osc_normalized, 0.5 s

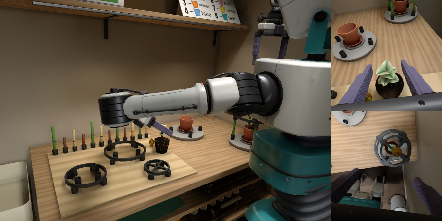R 440 -160 431, 0 0 -100, 0 -100 0, 128. L 489 295 114, 21 -79 -57, -97 -26 0, 66. Base. Camera -413 571 483, 92 -28 -28, -28 -96 5

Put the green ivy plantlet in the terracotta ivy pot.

[0.000, 0.000, 0.000, 0.000, 0.000, 0.000, -1.00, 0.000, 0.000, 0.000, 0.000, 0.000, 0.000, 0.48, 0.000, 0.000, 0.000]
